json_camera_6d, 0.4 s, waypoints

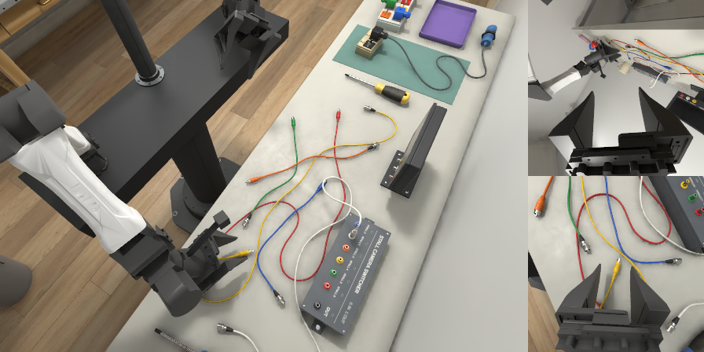R -58 161 674, 57 17 80, 46 75 -48, 50. L -65 -255 737, -1 99 -16, 80 11 58, 75. Camera 1511, -4 -47 -88
{"right": {"position": [-0.058, 0.161, 0.674], "rotation": [0.678, -0.646, -0.351, 0.461, 0.745, -0.482], "gripper": 0.050}, "left": {"position": [-0.065, -0.255, 0.737], "rotation": [-0.594, 0.126, 0.795, 0.805, 0.107, 0.584], "gripper": 0.075}}

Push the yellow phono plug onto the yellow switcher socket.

{"right": {"position": [-0.053, 0.163, 0.678], "rotation": [0.687, -0.631, -0.360, 0.440, 0.756, -0.485], "gripper": 0.025}, "left": {"position": [-0.065, -0.255, 0.737], "rotation": [-0.594, 0.126, 0.795, 0.805, 0.107, 0.584], "gripper": 0.075}}
